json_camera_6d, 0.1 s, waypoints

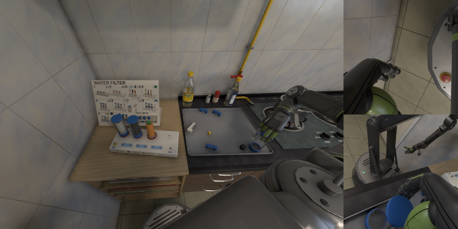R 483 109 579, 1 72 70, -77 45 -45, 50, tips 15 14 124, 24 78 125, 6 79 125, -10 40 65, -21 39 59. L -236 803 543, 54 84 1, 69 -43 -58, 96, tips 15 12 123, 21 -106 124, 4 -106 125, -13 -107 122, -28 -104 102. Base. Head -25 45. Camera 1439, 0 -71 -71
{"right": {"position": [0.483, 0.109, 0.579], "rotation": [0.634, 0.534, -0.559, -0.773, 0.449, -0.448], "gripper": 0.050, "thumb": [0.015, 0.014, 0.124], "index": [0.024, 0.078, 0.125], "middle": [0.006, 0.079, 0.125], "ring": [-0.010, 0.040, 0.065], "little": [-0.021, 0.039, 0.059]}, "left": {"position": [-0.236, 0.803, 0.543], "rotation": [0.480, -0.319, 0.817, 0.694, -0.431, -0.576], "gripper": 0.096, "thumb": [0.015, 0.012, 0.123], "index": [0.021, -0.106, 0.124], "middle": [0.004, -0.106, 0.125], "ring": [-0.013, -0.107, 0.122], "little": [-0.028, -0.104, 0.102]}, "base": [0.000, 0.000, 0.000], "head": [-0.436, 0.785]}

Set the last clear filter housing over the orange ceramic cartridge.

{"right": {"position": [0.484, 0.109, 0.579], "rotation": [0.634, 0.543, -0.551, -0.773, 0.449, -0.448], "gripper": 0.034, "thumb": [0.016, 0.033, 0.122], "index": [0.023, 0.070, 0.125], "middle": [0.006, 0.070, 0.123], "ring": [-0.010, 0.040, 0.063], "little": [-0.021, 0.040, 0.058]}, "left": {"position": [-0.237, 0.803, 0.543], "rotation": [0.481, -0.319, 0.817, 0.693, -0.432, -0.577], "gripper": 0.096, "thumb": [0.015, 0.012, 0.123], "index": [0.021, -0.106, 0.124], "middle": [0.004, -0.106, 0.125], "ring": [-0.013, -0.107, 0.122], "little": [-0.028, -0.104, 0.102]}, "base": [0.000, 0.000, 0.000], "head": [-0.434, 0.785]}
